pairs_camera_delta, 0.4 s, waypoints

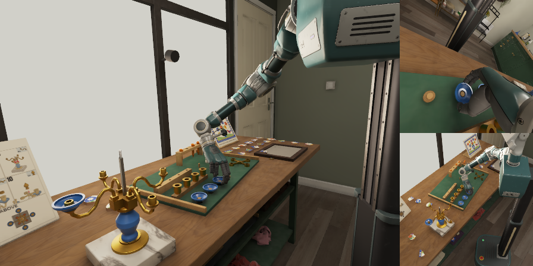R 82 187 907, 4 98 19, 48 15 -86, 50, tips 15 14 124, 24 79 125, 6 79 125, -10 40 59, -21 40 54. Base. Camera 399, -4 -98 -19

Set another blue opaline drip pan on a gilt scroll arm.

position x=-7 y=-33 z=-10 rotation rx=+0.0 ry=+2.0 rz=+0.3 grip=-15 thumb thumb_x=+1 thumb_y=+14 thumb_z=-2 index index_x=-1 index_y=-8 index_z=-1 middle middle_x=+0 middle_y=-7 middle_z=-1 ring ring_x=+0 ring_y=+1 ring_z=-2 little little_x=+0 little_y=+1 little_z=-2 | base forward=+0 left=+0 turn_left=+0.0
